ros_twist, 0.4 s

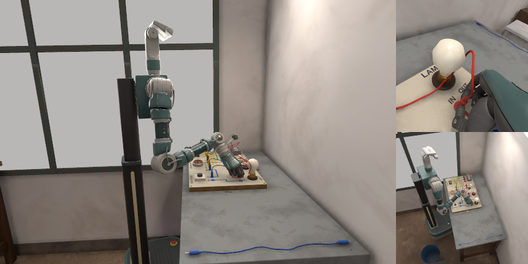R 434 -239 833, 33 5 -94, 12 -99 -1, 4, tips 19 33 106, 18 59 108, 6 45 63, -10 43 56, -22 42 51. Base. Camera -76 -1246 1323, 27 94 -22, 96 -28 -2

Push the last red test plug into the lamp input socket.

twist: {linear: {x: -0.002, y: 0.001, z: 0.036}, angular: {x: -0.05, y: 0.44, z: 0.00}}
gripper: {position: 0.010}
thumb: {thumb_x: -0.002, thumb_y: -0.010, thumb_z: 0.004}
index: {index_x: -0.003, index_y: 0.011, index_z: 0.000}
middle: {middle_x: 0.000, middle_y: -0.004, middle_z: 0.020}
ring: {ring_x: 0.000, ring_y: -0.006, ring_z: 0.013}
little: {little_x: 0.000, little_y: -0.005, little_z: 0.012}
cmd_vel: {linear: {x: 0.000, y: 0.000}, angular: {z: 0.000}}
